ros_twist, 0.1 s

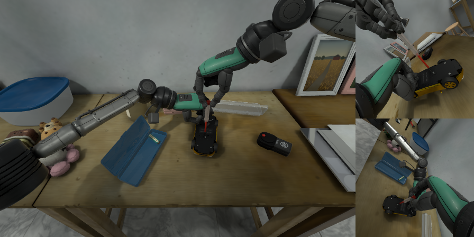R 553 -43 183, 2 2 -100, 35 94 2, 3, tips 15 38 124, 24 56 125, 6 56 125, -10 43 56, -22 42 51. L 614 -48 51, 7 -47 -88, -9 88 -47, 0, tips 21 -44 80, 17 -50 125, 6 -44 74, -10 -40 66, -22 -38 60. Base. Head 5 25. Camera 222 7 418, 74 7 -67, 8 -100 -2

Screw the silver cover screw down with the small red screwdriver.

right_twist: {linear: {x: 0.003, y: -0.001, z: 0.003}, angular: {x: 0.00, y: 0.01, z: 1.79}}
right_gripper: {position: 0.000}
right_thumb: {thumb_x: 0.000, thumb_y: 0.000, thumb_z: 0.000}
right_index: {index_x: 0.000, index_y: 0.000, index_z: 0.000}
right_middle: {middle_x: 0.000, middle_y: 0.000, middle_z: 0.000}
right_ring: {ring_x: 0.000, ring_y: 0.000, ring_z: 0.000}
right_little: {little_x: 0.000, little_y: 0.000, little_z: 0.000}
left_twist: {linear: {x: 0.000, y: 0.000, z: 0.000}, angular: {x: 0.00, y: 0.00, z: 0.00}}
left_gripper: {position: 0.000}
left_thumb: {thumb_x: 0.000, thumb_y: 0.000, thumb_z: 0.000}
left_index: {index_x: 0.000, index_y: 0.000, index_z: 0.000}
left_middle: {middle_x: 0.000, middle_y: 0.000, middle_z: 0.000}
left_ring: {ring_x: 0.000, ring_y: 0.000, ring_z: 0.000}
left_little: {little_x: 0.000, little_y: 0.000, little_z: 0.000}
cmd_vel: {linear: {x: 0.000, y: 0.000}, angular: {z: 0.00}}
head: {pan: 0.00, tilt: 0.00}
